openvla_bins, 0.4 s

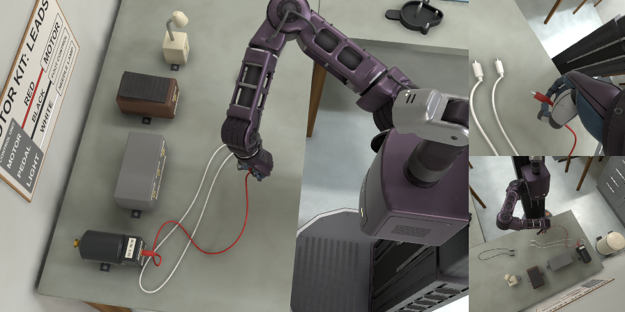R 35 36 1277, -37 48 80, 93 12 35, 3, tips 15 29 90, 16 51 91, 5 37 55, -8 35 50, -18 34 45. Base. Camera 2079, -3 -41 -91

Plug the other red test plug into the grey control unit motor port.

100 132 126 117 83 94 0 128 128 128 128 128 128 128 128 128 128 128 128 128 128 128 128 128 128
